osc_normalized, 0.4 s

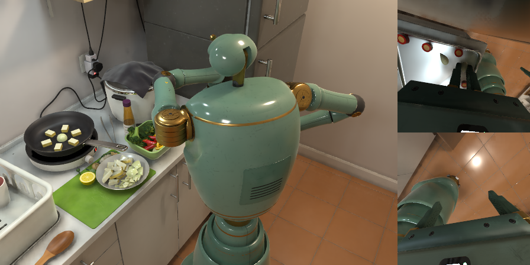R 182 -321 711, 0 0 -100, 0 -100 0, 110. L 464 -112 879, 0 1 -100, -84 -55 0, 13. Base. Camera -798 551 1869, 71 -33 -61, -41 -91 1

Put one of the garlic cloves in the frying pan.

[0.000, 0.000, 0.000, 0.000, 0.000, 0.000, -1.00, -0.046, 0.095, 0.258, 0.000, 0.000, 0.000, 0.81, 0.000, 0.000, 0.000]
